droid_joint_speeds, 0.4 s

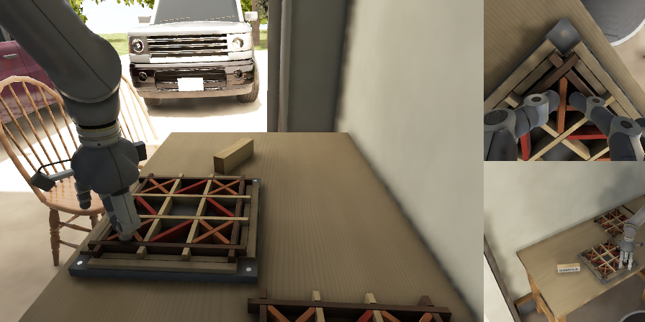R joints 83 45 39 129 -64 34 -103, 327 -265 56, -1 9 -100, -9 99 9, 11, tips 0 -18 175, 30 106 170, 0 16 178, -30 106 170. Torso joints 880. Base. Camera 263 -755 396, 51 74 -44, 82 -58 -3

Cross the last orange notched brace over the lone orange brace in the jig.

[0.05, 0.00, 0.06, 0.00, -0.03, 0.05, 0.00, 0.89, 0.000, -0.003, 0.002, 0.000, 0.000, 0.000, 0.000, 0.000, 0.000, 0.000, 0.000, 0.000, 0.003, 0.000, 0.000, 0.000]
